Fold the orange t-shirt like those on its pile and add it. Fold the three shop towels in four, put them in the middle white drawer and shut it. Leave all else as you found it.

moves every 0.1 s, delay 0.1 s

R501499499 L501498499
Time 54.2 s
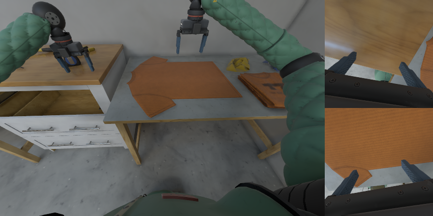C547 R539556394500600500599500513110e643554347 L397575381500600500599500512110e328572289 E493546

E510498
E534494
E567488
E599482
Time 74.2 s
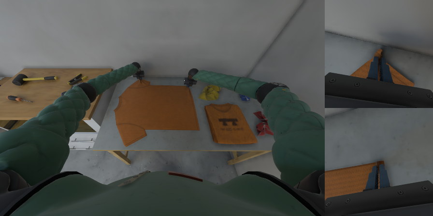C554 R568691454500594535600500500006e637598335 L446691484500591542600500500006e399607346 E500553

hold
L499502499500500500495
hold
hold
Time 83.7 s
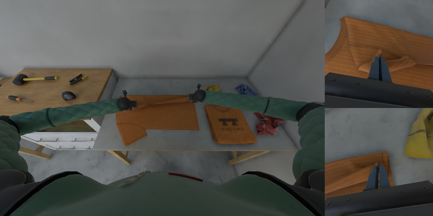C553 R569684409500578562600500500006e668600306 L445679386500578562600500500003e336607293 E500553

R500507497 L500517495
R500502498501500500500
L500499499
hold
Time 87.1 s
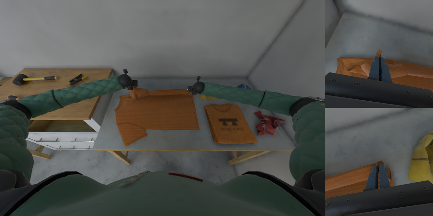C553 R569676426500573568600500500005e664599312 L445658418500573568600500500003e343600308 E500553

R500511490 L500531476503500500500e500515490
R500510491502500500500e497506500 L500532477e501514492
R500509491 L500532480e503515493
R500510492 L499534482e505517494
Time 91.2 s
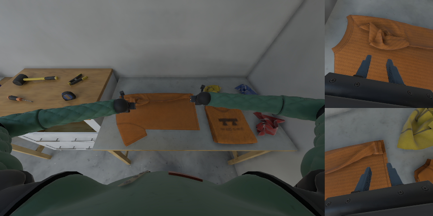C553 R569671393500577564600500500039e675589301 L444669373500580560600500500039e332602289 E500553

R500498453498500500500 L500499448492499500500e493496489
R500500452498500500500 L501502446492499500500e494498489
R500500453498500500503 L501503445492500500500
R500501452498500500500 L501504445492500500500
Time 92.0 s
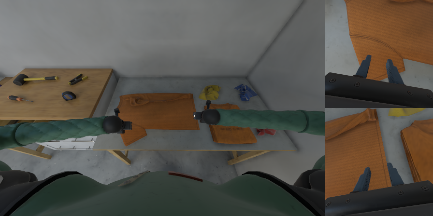C553 R569671354500581558600500500042e684589287 L445670330500591541600500500039e325600276 E500553

hold
L500500499499500500500
L500499499
hold
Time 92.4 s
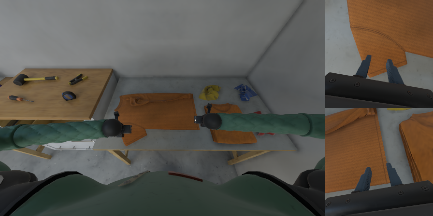C553 R569671349500582557600500500038e685589285 L445672326500592538600500500039e325600276 E500553

hold
hold
hold
hold
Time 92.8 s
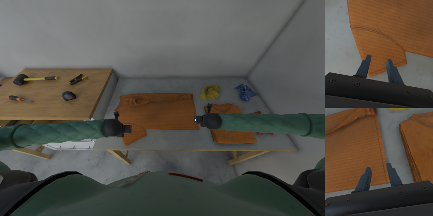C553 R569671349500582557600500500038e685589285 L445671326500592538600500500039e325600276 E500553

R501497512493500500500 L499496513495500500500
R501494526486500500500 L499492528489500500500
R500493533484500500500 L499491536487500500500
R500494533484500500500 L499493535487500500500
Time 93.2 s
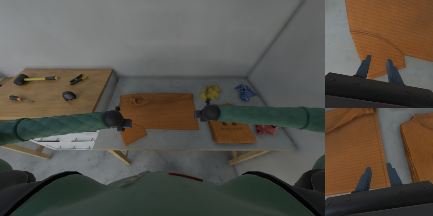C553 R569670357500589546600500500038e683587289 L445670334500596528600500500039e326599281 E500553

R501495532484500500500e486489530 L498494534487500500500
R500494533484500500500 L499493535487500500500
R501495532484501500500 L499494535487500500500e515497530
R501496533484501500500 L499496537487500500500
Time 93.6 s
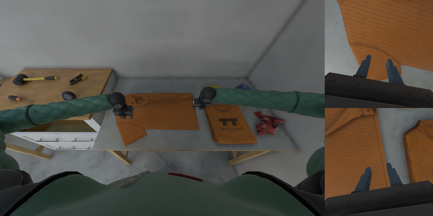C553 R570668371500597524600500500038e678582300 L445667349500600509600500500039e330597290 E500553

R501498535484500500500 L498497538487500500500
R501498536484500500500 L498498539487500500500
R500498536484500500500 L498498539488500500500
R500499536484500500500 L499499539488500500500
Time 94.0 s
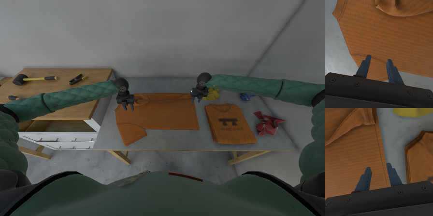C553 R570668386500600499600500499038e670581312 L444667366500599488600500500039e337597302 E500553

R501500538484500500500 L499500541487500501500
R501502539484500500503 L498502543487500501500e533504537
R501506539485500500500 L498504543487500500500
R501508541485500500500 L498505545487500500500
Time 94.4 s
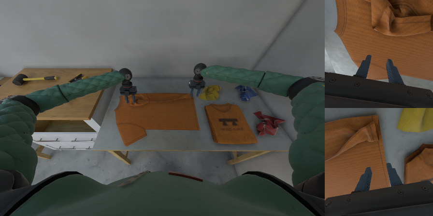C553 R570669403500597474600500500038e657583325 L443668384500595469600500500039e348599314 E500553

R501510542484500500500 L498507546487500500500
R501512542484500499503 L498508546488500501500
R501513539486500499494 L498509543489500501500
R501512535488500499500 L498509539490500500500e552496539
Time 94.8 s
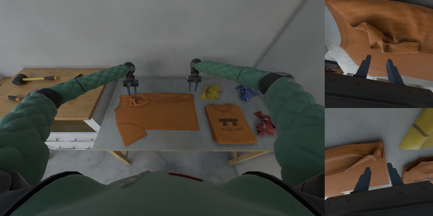C554 R571675421499588452600500499041e636587340 L442671404500587450600500500039e365601328 E500553

R501508525491500499500 L498506529492500500500e544488533
R501502511 L499501514e529492521
L500499501e516500509
hold
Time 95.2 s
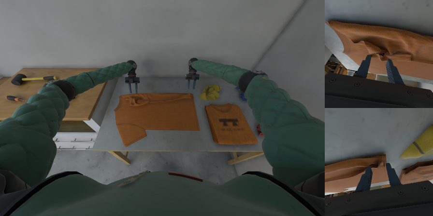C554 R571678429499581442600500499036e616591347 L442675413500581442600500500039e378598337 E500553

hold
hold
hold
hold
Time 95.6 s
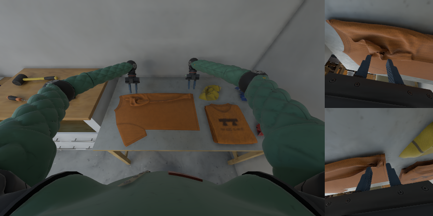C554 R571678430500582443600500499036e616591349 L442674414500582442600500500039e378598339 E500553

R502505492 L503509491
R503510485 L505518483
R503512483 L504519482
R502511486 L503516485
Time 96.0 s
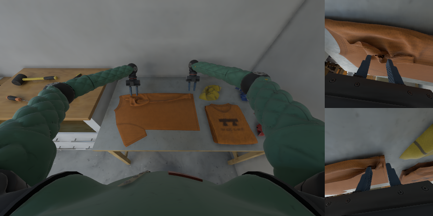C554 R572681426500582443600500499036e619592347 L443680410500582442600500500039e377600337 E500553

R502512488 L502515488
R500511490 L501513489
R499508492 L500508492
R500505494 L500504494
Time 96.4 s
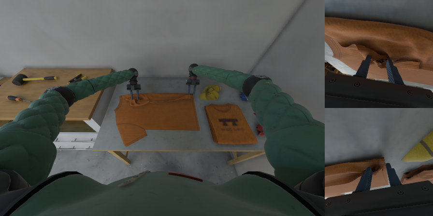C554 R572687422500582443600500499036e622595345 L443686405500582442600500500039e376604334 E500553

R500502495 L500502496
hold
hold
R501498499500500501490 L500498499500500500490
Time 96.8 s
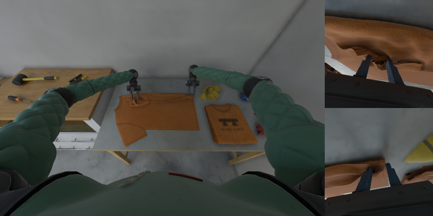C554 R572688421500582443600500499036e623596344 L443688404500582443600500500039e375605334 E500553

R500499499500500500490 L500498499500501500490
R500499499500500500490 L500498499500500500490
R500498499500500500490 L501499499500500500490
R501498499500500500490 L500499499500500500490
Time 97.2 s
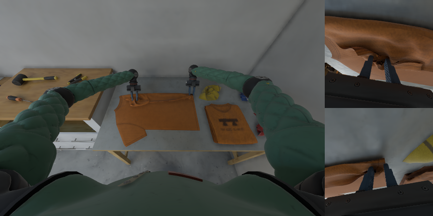C554 R572688421499582443600500499026e623596344 L443687404500582442600500500028e375605334 E500553

R500498499500500500490 L500498499500500500490
R500498498500500500492 L500498499500500500490
R500498498500500500492 L501499499500500500491
R500499499500500500495 L500499499500500500495
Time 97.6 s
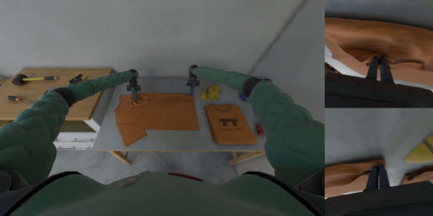C554 R572688421499582442600500499005e623596344 L443688404500582442600500500008e376605334 E500553

hold
L500498499
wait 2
L500499499501500500490
hold
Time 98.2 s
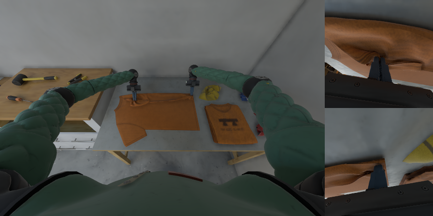C554 R572688421499582442600500499000e622596344 L443687404500582442600500500004e376605334 E500553

hold
hold
hold
L500482504502500500500
L500467511504500500500e504485510
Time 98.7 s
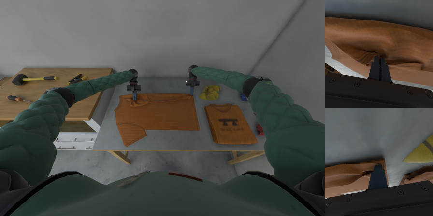C554 R572688421499582442600500499000e622596344 L443687404500582443600500500003e375605334 E500553

L500462515505500500500
L500464516505500500500
L501465518505500500500
L501468519505500500500
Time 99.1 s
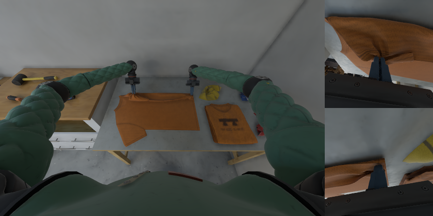C554 R572688421499582442600500499000e623596344 L443671412500586449600500500003e373597336 E500553

L500468521507500500500
L500470522510500500500
L500468526512500500500e509482512
L500470527512500500500
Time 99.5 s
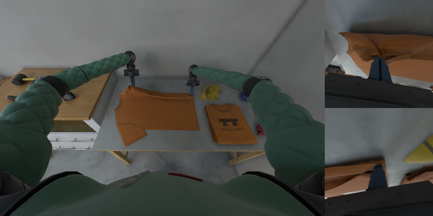C554 R572688421499582442600500499000e623596344 L444658422500592460600500500003e373591338 E500553

L501472530512500500500
L501477532512500500500
L501484533511500500500
L501490535511500500500
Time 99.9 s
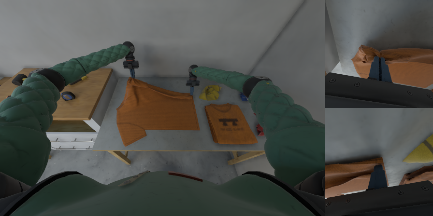C554 R572688421499582442600500499000e623596344 L444648436500597476600500500003e374584341 E500553

L501495539510500500500e529497517
L501497544510500500500e536496521
L502498543509500500500e539498520
L501499538509500501500e537501517
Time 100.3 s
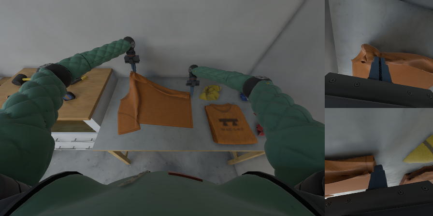C554 R572688421499582442600500499000e623596344 L444647454500599490600500500003e382581346 E500553

R500498498502500500500 L501499523510500500500e521504509
R500498498503500500500 L500501505512500500500e500506499
R500498496505500500500 L499507482514500500500e477511486
R500499494507500500500 L499513465515500500500e464514477
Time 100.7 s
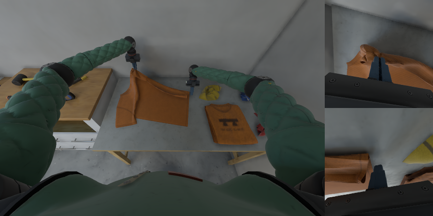C554 R572688420499583445600500499000e624596342 L444648461500600506600500500003e384581346 E500553

R500499493508500500500e505499498 L498513459515500499500
R500499491509500500500 L499509460515500499500
R500499489509500500500 L500506461515500499500
R501500487508500500500 L500506461514500500500
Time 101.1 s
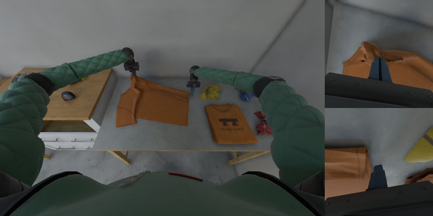C554 R573688418500590456600500500000e633593340 L444653445500596529600500500003e364585334 E500553

R500499486508500500500 L499506462514500500500
R501499486508500500500 L499507462514500500500
R501499486507500500500 L500509462513501500500e482512477
R500499487507500500500 L500511464512501500500e485511479
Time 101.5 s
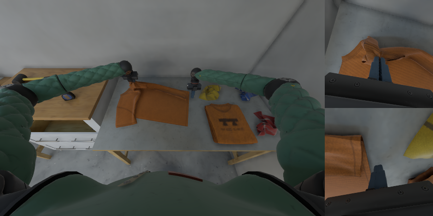C554 R573688412500594467600500500000e642591334 L444656429500587549600500500003e350589320 E500553

R500500488507500500500 L499515465512500500500e487514479
R500500488507500501500 L499519465512500499500e488517478
R500499488506500501500 L500520467512500499500
R500499487506500500500 L500520467512500500500
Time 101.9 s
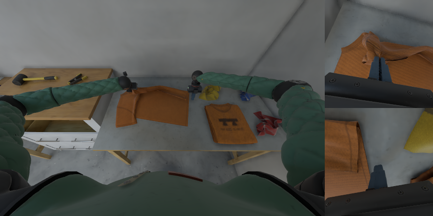C553 R573689408500597477600500500000e649590330 L443663414500577563600500500003e342594309 E500553

R500499486507500500500 L500520467511500500500
R500498485508500500500 L500520468510500500500
R501498485508500500500 L500522469509500500500e497517484
R500498484508500500500 L500523469508500500500
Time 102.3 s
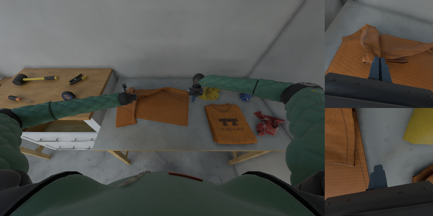C553 R572689402500599488600500500000e655589325 L443673401500567575600500500003e338602299 E500553

R500498484508500500500 L501523470508500500500
R500498485508500501500 L500523472507500500500
R500498491505500501500 L500514483505500500500
hold
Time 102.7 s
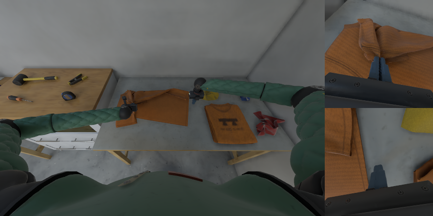C553 R572688396500600499600500500000e662589319 L443683389500558581600500500003e336609291 E500553

hold
hold
hold
R501498498 L500498498
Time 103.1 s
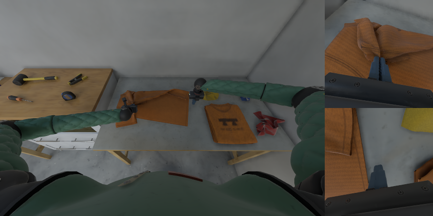C553 R572689396500600500600500500000e662589318 L443684389500557582600500500003e337611290 E500553

hold
hold
hold
hold
R499492497502500500500 L500486510496500500500
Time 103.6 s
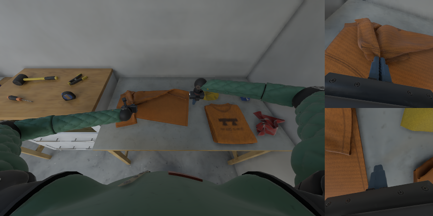C553 R572688396499600500600501500000e662589318 L443683389500557582600500500003e336611290 E500553

R498484493504500500500 L500473521492500500500e504482522
R497482491505500500500 L501470525490500501500e505478526
R495485489505500500514 L502473526491500501500e508482526
R495487487505500500507 L502476528490500500500e510484526
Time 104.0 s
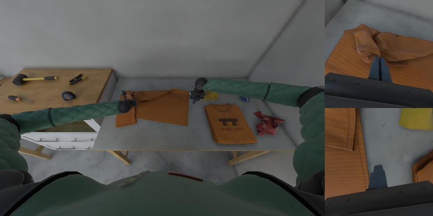C553 R572684394500600505600500500000e665587316 L443675396500565576600500500003e337604296 E500553

R494488485504500500510 L502479531489500500500e512485528
R491488483505500500500 L502480533489500500500e515485530
R490490480505500500512 L502482533488500500500e518486531
R489491477505500500500 L503483534488500500500e521487532
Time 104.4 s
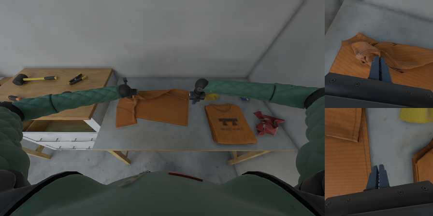C553 R568678388500599512600500500009e668585313 L444666410500576565600500500003e341597306 E500553

R488492476505500500505 L503485535488500500500e523489532
R488494475505500500500 L503490535488500500500e526493532
R488496475505500500505 L503494536489500500500e529496532
R488497476505500500500 L503499536490500500500e531499531
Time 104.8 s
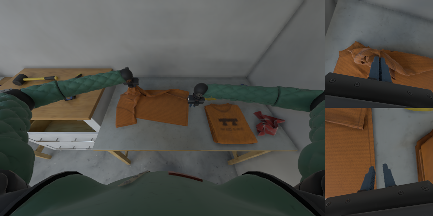C553 R564676378500598520600500500021e670585310 L445661426500587550600500500003e349591319 E500553

R488498475505500500505 L503503536491500500500e533501530
R488499474505500500500 L502507536492500500500e535503529
R487499474505500500504 L502509536492500500500e538504529
R488499476505500500500 L502510534492500500500
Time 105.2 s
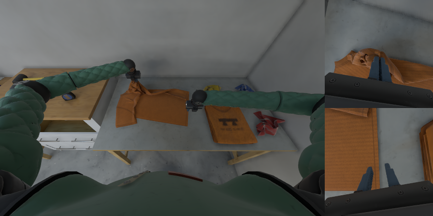C553 R558675367500596527600500500031e671588307 L446663442500593537600500499003e361590330 E500553

R488499477505500500500 L502512534492499500500
R489499479504500500500 L502514532494499501500
R490500480503500500500 L502516530496500501500
R491502481502500500500 L502519528496500500500
